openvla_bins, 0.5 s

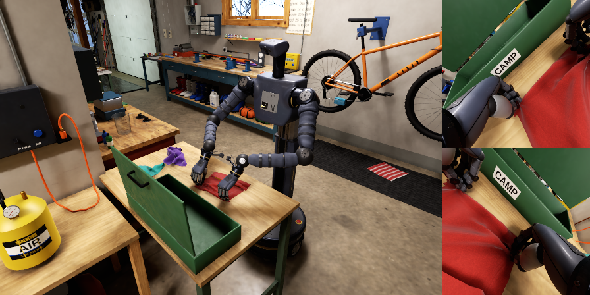R -116 207 1579, 0 90 43, -55 36 -75, 8, tips 17 40 120, 21 60 124, 4 67 124, -12 64 121, -28 66 109. L 18 264 1437, -1 89 45, 82 -25 51, 0, tips 15 -50 120, 20 -56 125, 4 -52 124, -12 -50 121, -28 -52 109. Base. Camera 926, -2 -89 -46

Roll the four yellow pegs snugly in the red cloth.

128 129 129 128 128 128 51 127 121 130 128 131 129 128 127 129 128 128 128 128 128 128 128 128 128 128 128 128 1 128 128 128 128 128 128 128 128 128 128 128 128 128 128 128 128 128 128
